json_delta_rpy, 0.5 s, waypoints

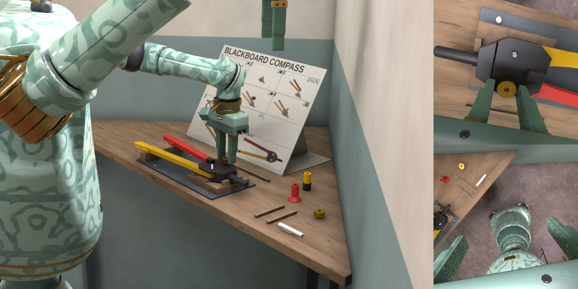R 472 -86 444, 0 0 -100, -10 -100 0, 110. L 466 297 73, 0 0 -100, -48 88 1, 31. Base. Camera 169 -1223 662, 17 93 -34, 98 -17 0

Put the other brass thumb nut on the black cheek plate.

{"right": {"position": {"x": 0.1, "y": 0.0, "z": 0.0}}, "left": {"position": {"x": 18.7, "y": -26.1, "z": 23.6}, "rotation": {"roll": -1.1, "pitch": 0.8, "yaw": 15.5}, "grip": 0.33}, "base": {"forward": 0.1, "left": 0.1, "turn_left": 0.0}}
